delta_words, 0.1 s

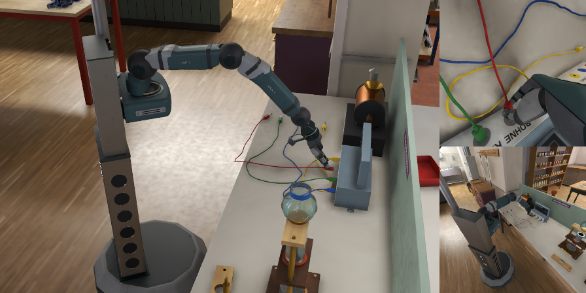R 404 1145 1605, 50 58 -65, 20 65 73, 3, tips 15 34 124, 15 60 125, 7 45 63. Base. Camera 1970, -1 54 84, 100 2 0

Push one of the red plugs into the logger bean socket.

R right 10 up 1 near 4 tipaway 0 close 3t502520493i504480492m500500501 B500500500
